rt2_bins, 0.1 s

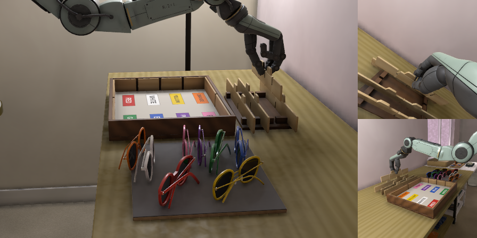R 874 -28 125, 13 -1 -99, 99 -7 13, 1, tips 20 47 149, 31 66 150, 8 67 150, -13 50 70. Base. Camera 426 -1301 467, 15 93 -35, 99 -16 0

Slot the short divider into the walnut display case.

0 128 128 130 128 128 128 255 128 128 128 128 128 128 128 128 128 128 128 127 128 128 128
